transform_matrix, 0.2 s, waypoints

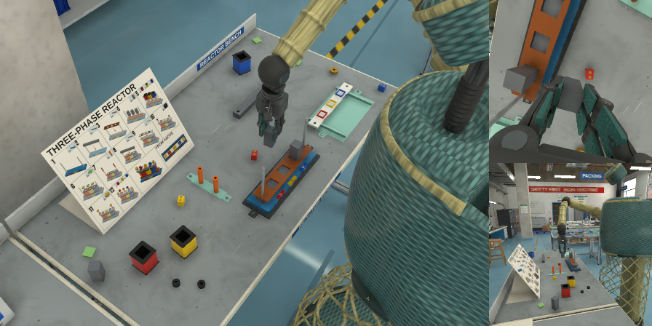R 556 -71 134, 0 0 -100, 96 27 0, 30. Base. Camera -125 742 1253, 44 -46 -77, -71 -70 0
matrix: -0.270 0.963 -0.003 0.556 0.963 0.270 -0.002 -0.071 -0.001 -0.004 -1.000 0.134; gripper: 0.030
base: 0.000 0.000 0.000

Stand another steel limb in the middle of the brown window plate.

matrix: -0.175 0.985 0.000 0.474 0.985 0.175 0.008 -0.037 0.008 0.001 -1.000 0.141; gripper: 0.015
base: 0.001 0.000 -0.001
